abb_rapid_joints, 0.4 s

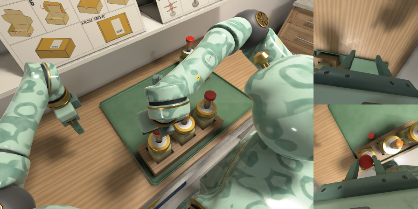R joints 137 -12 -87 93 -108 113 -98, 348 120 227, 30 -8 -95, -26 -97 0, 39. L joints 132 47 -114 84 -106 112 -94, 551 319 180, 0 1 -100, 100 -1 0, 60. Torso joints 263. Base. Camera 135 260 662, 51 -34 -79, -59 -80 -4
T_ROB_R: MoveAbsJ [136.6,-11.7,-87.0,92.8,-108.2,113.2,-98.1], vmax, fine, tool0;
T_ROB_R: g_MoveTo 39.5;
T_ROB_L: MoveAbsJ [131.7,46.5,-114.4,83.7,-106.3,111.7,-93.9], vmax, fine, tool0;
T_ROB_L: g_MoveTo 59.9;
Set_torso [263.4];
Set_base [0.0,0.0,0.0];

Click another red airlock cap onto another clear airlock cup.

T_ROB_R: MoveAbsJ [135.4,-11.9,-87.6,93.8,-108.8,112.2,-96.6], vmax, fine, tool0;
T_ROB_R: g_MoveTo 0.0;
